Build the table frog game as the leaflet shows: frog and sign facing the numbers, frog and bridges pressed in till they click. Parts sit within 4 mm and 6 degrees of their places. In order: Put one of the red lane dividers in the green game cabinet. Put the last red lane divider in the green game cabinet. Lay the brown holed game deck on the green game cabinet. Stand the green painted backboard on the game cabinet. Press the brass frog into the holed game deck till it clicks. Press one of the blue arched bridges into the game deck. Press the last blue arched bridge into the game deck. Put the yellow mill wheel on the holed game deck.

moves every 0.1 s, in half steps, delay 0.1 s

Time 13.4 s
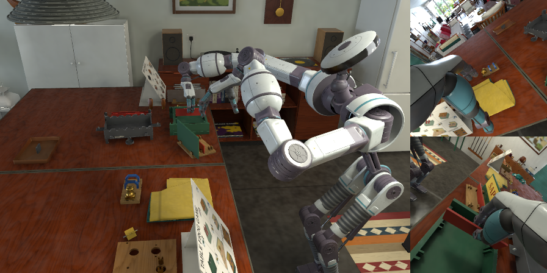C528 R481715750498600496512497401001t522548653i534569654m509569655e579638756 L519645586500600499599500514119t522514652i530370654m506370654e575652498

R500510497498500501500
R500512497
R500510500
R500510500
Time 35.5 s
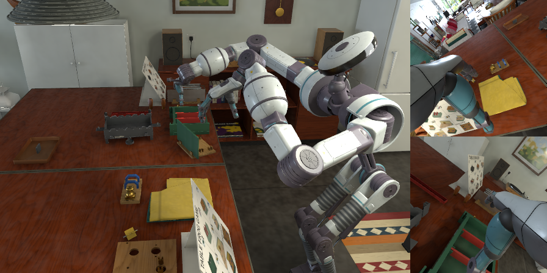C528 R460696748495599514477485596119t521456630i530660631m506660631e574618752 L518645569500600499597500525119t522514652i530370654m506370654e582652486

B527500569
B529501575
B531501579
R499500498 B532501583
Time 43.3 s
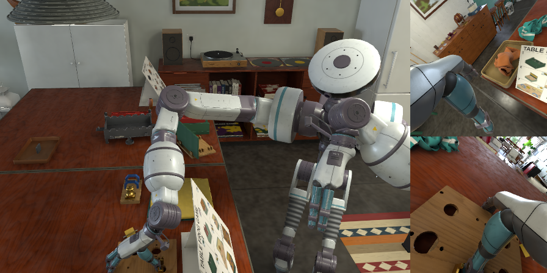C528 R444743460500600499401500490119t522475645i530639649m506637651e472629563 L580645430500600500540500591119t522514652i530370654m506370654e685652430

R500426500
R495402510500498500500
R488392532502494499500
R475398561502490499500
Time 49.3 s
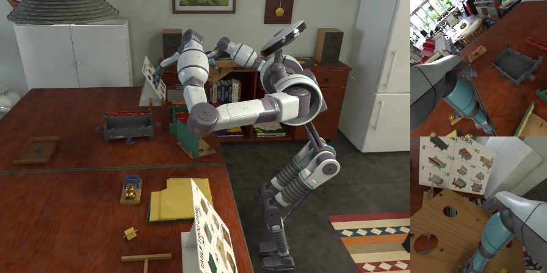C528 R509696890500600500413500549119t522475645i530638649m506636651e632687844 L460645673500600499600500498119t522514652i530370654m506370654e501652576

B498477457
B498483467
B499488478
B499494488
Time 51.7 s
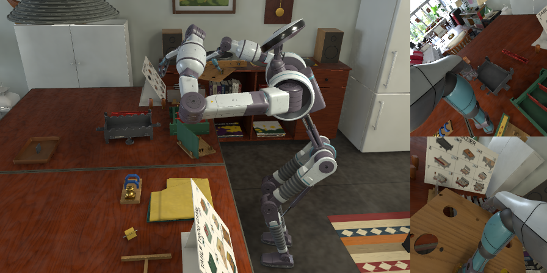C528 R511696884500600499411500545119t522475645i530638649m506636651e647671860 L463645709500600499599500484119t522514652i530370654m506370654e489652608

R414510403497486503500
R418510399497484503500
R425510393497484503500
R430512391498484501500
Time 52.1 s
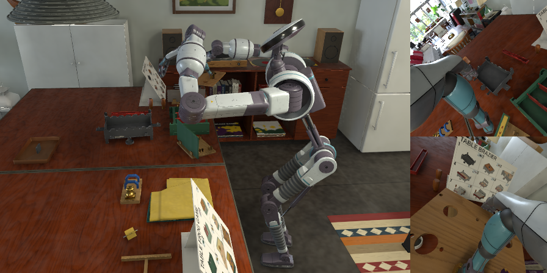C528 R494699864500600498406500535119t522475645i530638649m506636651e636653864 L463645709500600499599500484119t522514652i530370654m506370654e490652608

R436510386497484503500e431422499
R445510384497484503500e434438496
R451512381497484503500e430442492
R457510379497482503500i500486505m500491502e426440487
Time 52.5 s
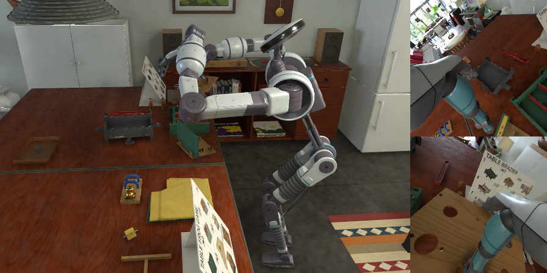C528 R483702844499600497403500526119t522475645i530638649m506636651e622637863 L463645709500600499599500484119t522514652i530370654m506370654e489652608

R463510374497482500500e427446486
R470510373497484500500e428452483
R476510370496484501500
R482512371497484503500
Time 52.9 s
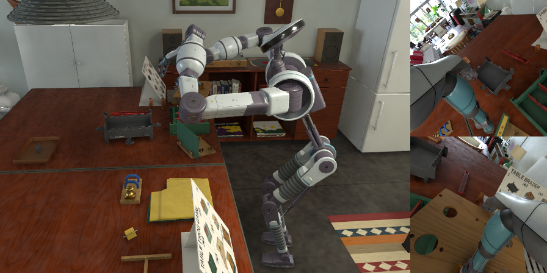C528 R475705815500600496401500513119t522475645i530638649m506636652e607625860 L463645709500600499599500484119t522514652i530370654m506370654e490652608

R487510371498484501500
R488514373497484500500
R487516371497484500500e419476470
R487522374497486500500
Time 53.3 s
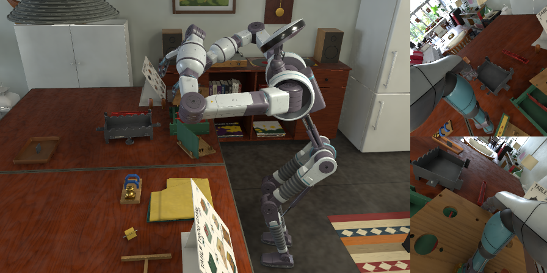C528 R473708789499600495400500502119t522475645i530638649m506636652e591617855 L464645709500600499599500484119t522514652i530370654m506370654e489652608

R488526381497486500500
R491532397497488500500
R492534417497490500500
R495534449497494500500
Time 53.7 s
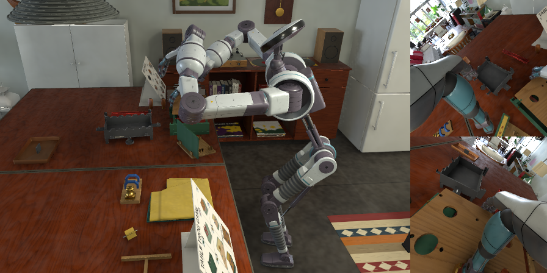C528 R471714765500600494400500493119t522475645i530638649m506636652e574614847 L463645709500600499599500484119t522514652i530370654m506370654e489652608

R496528474498496501500
R501518492
hold
hold
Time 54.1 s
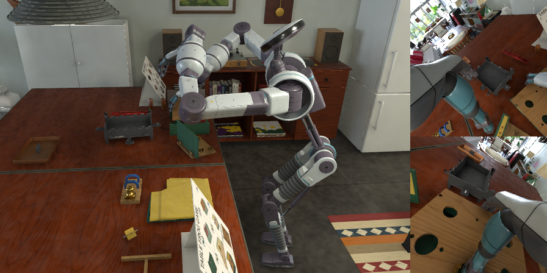C528 R470720760500600493400499490119t522475645i530638649m506636652e567616844 L463645709500600499599500484119t522514652i530370654m506370654e489652608

hold
hold
R500502500499500498500
R501506502
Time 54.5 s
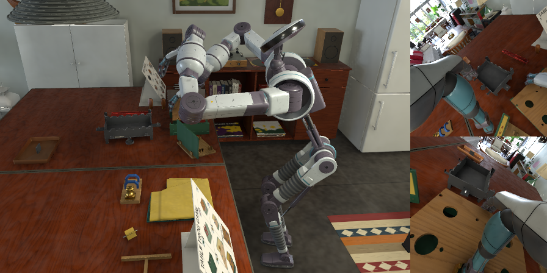C528 R471720760500600493400499490119t522475645i530638649m506636652e567616845 L463645709500600500599500484119t522514652i530370654m506370654e489652608

R503510500499498498500
R503510500497498500500
R503510500
R503508500497500500500
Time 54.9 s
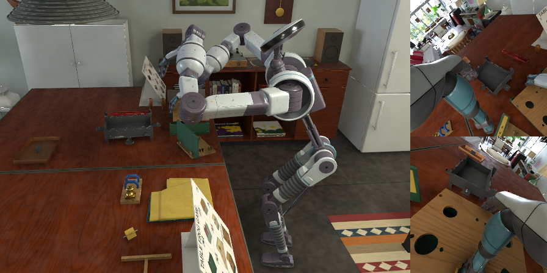C528 R471722760500600492401499489119t522475645i530638649m506636652e567617845 L463645709500600500599500484119t522514652i530370654m506370654e489652608

R503508500499500498500
R502510499
R500510500
R500510500
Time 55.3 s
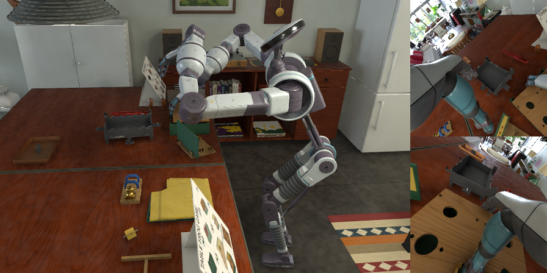C528 R471724760500600491401499489119t522475645i530638649m506636652e567619845 L463645709500600500599500484119t522514652i530370654m506370654e489652608

R500508500i499485504
R502510499
R503512500
R501514502
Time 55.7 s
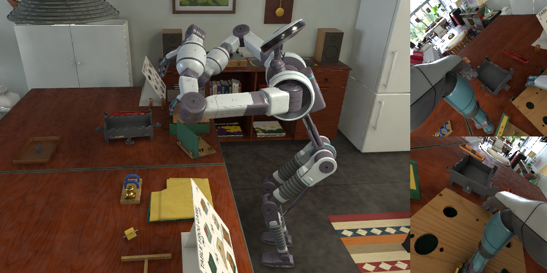C528 R471726760500600491401499489119t522475645i530638648m506636651e566620846 L464645709500600500599500484119t522514652i530370654m506370654e489652608

hold
hold
R500498500
hold
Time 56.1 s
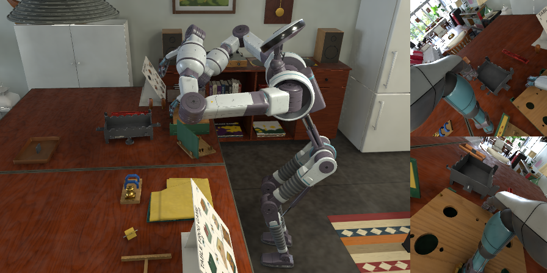C528 R471727760500600491401499489119t522475645i530638648m506636651e566621846 L463645709500600500599500484119t522514652i530370654m506370654e489652608

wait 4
R503500500t499503502i499492503m500494501
Rt500501500i500499500m500499500
Rt500500499i500501500m500501500
Rt500500499i500500499m500501499
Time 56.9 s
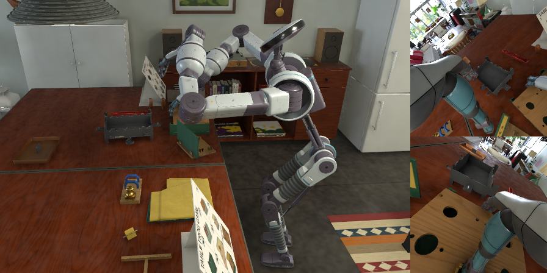C528 R471727760500600491401499489119t522474645i530639648m506637651e566620845 L463645709500600500599500484119t522514652i530370654m506370654e489652608

R500500500t500499499i500500499
Rt500498499i500500499m500500499
Rt499495498i500504497m500503497
Rt498494497i500506496m500508493
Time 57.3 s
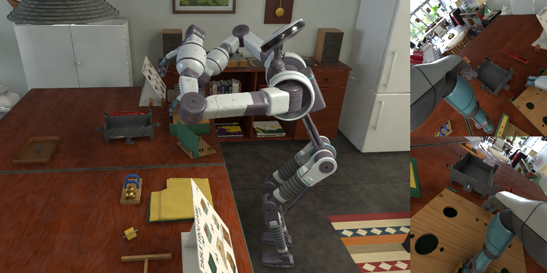C528 R471727760501600491401500489119t522473643i530640647m506639650e566620845 L463645709500600500599500484119t522514652i530370654m506370654e489652608

Rt499496498i500505497m500508493
Rt501500500m500505497
R500494500t501502501m500501500
R500478500
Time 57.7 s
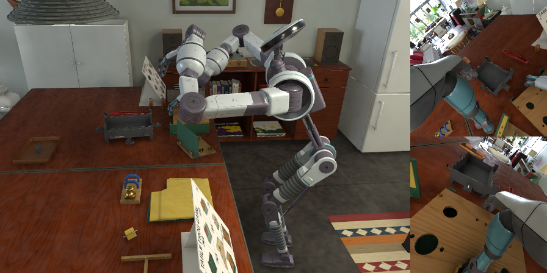C528 R471727760501600491401500489119t521468641i530646643m506647643e566620845 L463645709500600500599500484119t522514652i530370654m506370654e489652608

R500460500
R500440500t500501500
R502436499
R500444500
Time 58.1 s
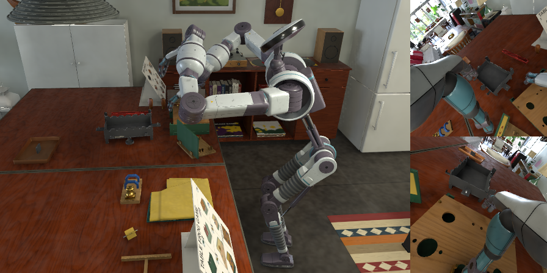C528 R471718760500600491401499489119t522470642i530646643m506647644e568616845 L463645709500600500599500484119t522514652i530370654m506370654e489652608

R500464500
R498482501
hold
hold
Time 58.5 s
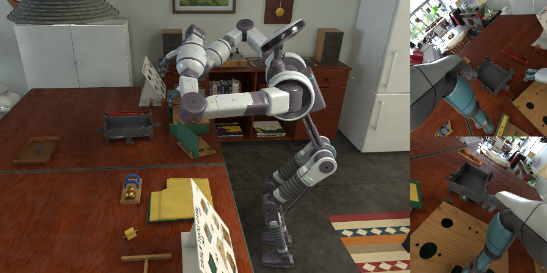C528 R471711760500600491401499489119t522470642i530646643m506647644e571611845 L464645709500600500599500484119t522514652i530370654m506370654e490652608

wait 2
Li501500500
Li502500500m501500500
Li503500500m502500500
Lm503500500
hold
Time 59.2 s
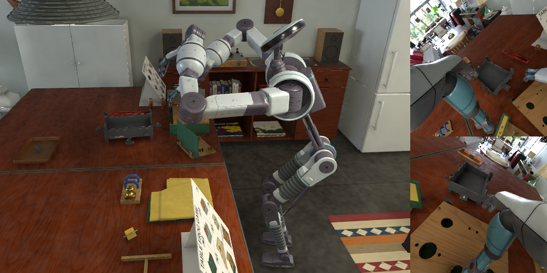C528 R471711760501600491401500489119t522470642i530646643m506647644e571611845 L463645709500600500599500484119t522514652i532371654m507370654e489652608

hold
Li501500500
hold
R501496502 L502504499t500498501i500505501m500503500
R506484510500502500500 L503512495500496500500t500494501i500509501m500506500e504494486
R512472524500504500500 L507520489500492500500t500491501i500511500m500509500e506490476
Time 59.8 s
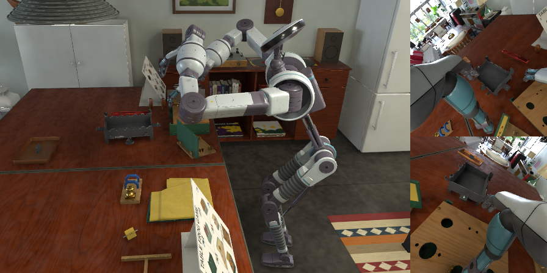C528 R471711760501600491401500489119t522470642i530646643m506647644e571611845 L464645709500600500599500484119t522513652i534372654m509370654e490652608

R522460541500506500500 L508522485500490500500t500489501i500510500m500510500e510480468
R532452559503508500500 L511530482500490500500t500489501i500510500m500511500e513474463
R539440580503510500500 L511534480500486500500i500510500m500511500e515472456
R547440592504512499500 L515546474500484500500i500511500m500511500e516478454
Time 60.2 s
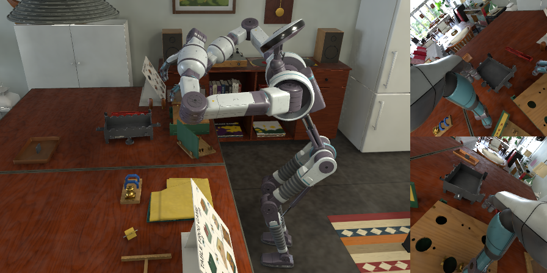C528 R475704768500600491400499493119t522470642i530646643m506647644e581610849 L465650706500600500599500490097t522501655i533386655m509383654e491649602

R548438596503514497500 L516550473500482500500t500499498i500511500m500511500e519468452
R548440599503514497500 L518556469500480500500t500495499i500511500m500511500e522462452
R549440600504514499500 L517560464500478500500t500492499i500511500m500511500e523460454
R549442600504514499500 L518564463502478499500t500490500i500511500m500511500e525462455
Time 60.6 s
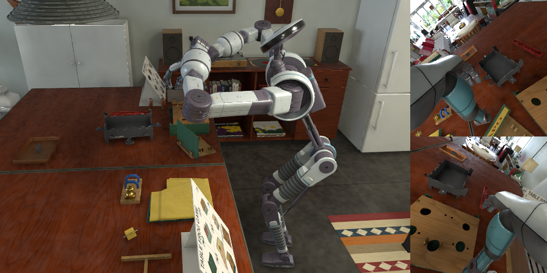C528 R484691787499600493400499502119t522470642i530646643m506647644e604615857 L468660701499600500600501503077t522496654i533400655m509397654e495642592

R549442600506514498500 L518566466502478499500t499490500i500505500m500511500e523462462
R548440602505514496500 L517564464499476498500t500489500i500504500m500505500e519458470
R549442603505514496500 L518568463499476498500t500489500i500502500m500504500
R549442603505514496500 L517564464500478500500t500489500
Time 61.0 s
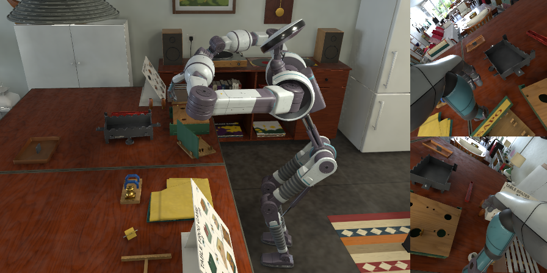C528 R494679808498600496401499512119t522470642i530646643m506647644e623630862 L472674693500600500598500519053t521483653i533410655m509410654e500635584

R548444599506514498500 L518570466499478498500t500495499i500504499m500505499
R543444593506514498500 L515564466499478498500t500501500i500501500m500501500
R538454581505512496500 L516564470499480498500t500499500
R530462566505508496500e507520499 L513556473500482500500t500495500i500501500m500502500e518416493
